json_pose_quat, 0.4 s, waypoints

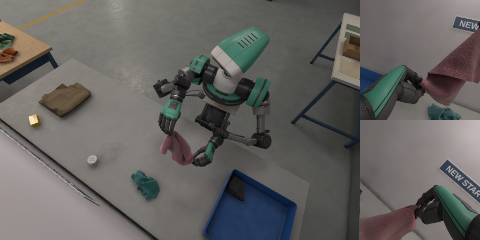R 626 -81 465, 46 8 -88, 87 17 47, 0, tips 16 42 123, 21 57 126, 4 55 125, -13 50 122, -27 51 109. L 604 41 252, 66 -63 -42, -75 -52 -40, 0, tips 16 -43 122, 20 -59 125, 4 -56 124, -12 -53 122, -27 -55 109. Base. Camera 987 130 1161, -52 -24 -82, -49 87 5
{"right": {"position": [0.626, -0.081, 0.465], "rotation": [0.158, 0.617, 0.749, 0.183], "gripper": 0.000, "thumb": [0.016, 0.042, 0.123], "index": [0.021, 0.057, 0.126], "middle": [0.004, 0.055, 0.125], "ring": [-0.013, 0.050, 0.122], "little": [-0.027, 0.051, 0.109]}, "left": {"position": [0.604, 0.041, 0.252], "rotation": [0.083, 0.689, -0.483, 0.534], "gripper": 0.000, "thumb": [0.016, -0.043, 0.122], "index": [0.020, -0.059, 0.125], "middle": [0.004, -0.056, 0.124], "ring": [-0.012, -0.053, 0.122], "little": [-0.027, -0.055, 0.109]}, "base": [0.000, 0.000, 0.000]}

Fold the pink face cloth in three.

{"right": {"position": [0.625, -0.099, 0.461], "rotation": [0.157, 0.617, 0.749, 0.183], "thumb": [0.017, 0.053, 0.119], "index": [0.020, 0.045, 0.122], "middle": [0.005, 0.052, 0.123], "ring": [-0.013, 0.049, 0.122]}, "left": {"position": [0.603, 0.057, 0.282], "rotation": [0.018, 0.684, -0.556, 0.471], "thumb": [0.017, -0.053, 0.118], "index": [0.020, -0.049, 0.122], "middle": [0.004, -0.055, 0.123], "ring": [-0.012, -0.052, 0.122]}}
